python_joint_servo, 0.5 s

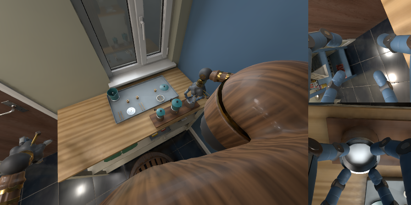R joints 103 83 -115 117 72 -71 -27, 402 -593 108, 0 0 -100, 70 72 0, 57, tips 0 -38 179, 39 0 178, 0 39 179, -38 0 179. L joints -68 -49 71 127 11 -73 120, 560 577 155, 59 40 -70, 28 -92 -29, 90, tips 0 55 179, 54 0 179, 0 -55 179, -54 0 179. Torso joints 467. Base. Head -29 57. Camera 94 -34 858, 48 -26 -83, -48 -88 0
right.servo_j([1.792, 1.452, -2.002, 2.042, 1.255, -1.246, -0.470])
right.gripper.move(0.057)
right.move_thumb(0.000, -0.038, 0.179)
right.move_index(0.039, 0.000, 0.178)
right.move_middle(0.000, 0.039, 0.179)
right.move_ring(-0.038, 0.000, 0.179)
left.servo_j([-1.186, -0.854, 1.238, 2.216, 0.191, -1.276, 2.089])
left.gripper.move(0.090)
left.move_thumb(0.000, 0.055, 0.179)
left.move_index(0.054, 0.000, 0.179)
left.move_middle(0.000, -0.055, 0.179)
left.move_ring(-0.054, 0.000, 0.179)
torso.move(0.467)
base.move(0.000, 0.000, 0.000)
head.move(-0.500, 0.986)

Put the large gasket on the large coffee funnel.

right.servo_j([1.799, 1.468, -1.981, 2.061, 1.274, -1.260, -0.467])
right.gripper.move(0.088)
right.move_thumb(0.000, -0.054, 0.179)
right.move_index(0.054, 0.000, 0.179)
right.move_middle(0.000, 0.054, 0.179)
right.move_ring(-0.054, 0.000, 0.179)
left.move_index(0.054, 0.000, 0.178)
left.move_middle(0.000, -0.054, 0.179)
left.move_ring(-0.054, 0.000, 0.178)
